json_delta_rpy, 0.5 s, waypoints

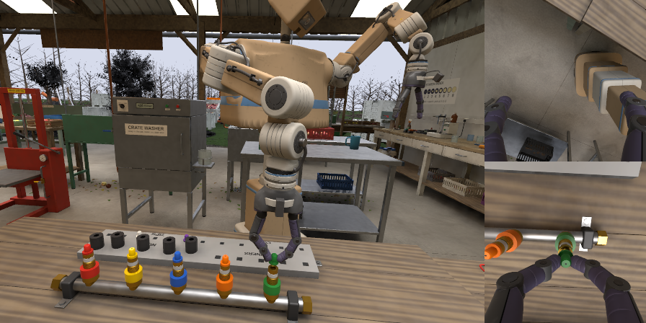R 487 -318 980, 0 0 -100, 51 86 0, 8, tips 0 -12 146, 0 13 147. L 303 361 1260, 0 0 -100, 0 -100 0, 126, tips 0 75 146, 0 -74 147. Base. Camera 848 -580 1275, -87 44 -23, 44 90 4

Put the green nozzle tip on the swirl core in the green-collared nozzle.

{"right": {"position": {"x": -0.1, "y": -0.2, "z": -5.8}, "rotation": {"roll": 0.1, "pitch": 0.0, "yaw": -0.1}, "grip": 0.00, "thumb": {"thumb_x": 0.0, "thumb_y": 6.1, "thumb_z": -2.2}, "index": {"index_x": 0.0, "index_y": -9.0, "index_z": -3.2}}, "left": {"position": {"x": -0.1, "y": -0.3, "z": 0.1}}, "base": {"forward": 0.0, "left": 0.1, "turn_left": 0.0}}
